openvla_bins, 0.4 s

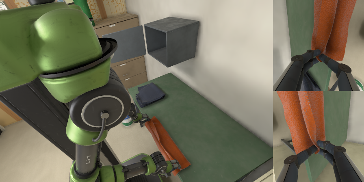R 254 468 772, 80 24 55, 48 -81 -35, 0, tips 0 -11 143, 12 3 146, -12 2 146. L 99 247 1080, 80 24 55, -48 81 35, 0, tips 0 10 144, 12 -3 146, -12 -3 147. Base. Camera 935, -18 -76 -63

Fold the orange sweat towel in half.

140 109 119 124 121 138 0 128 128 128 128 128 128 128 128 128 140 107 119 124 121 137 0 128 128 128 128 128 128 128 128 128 128 128 128
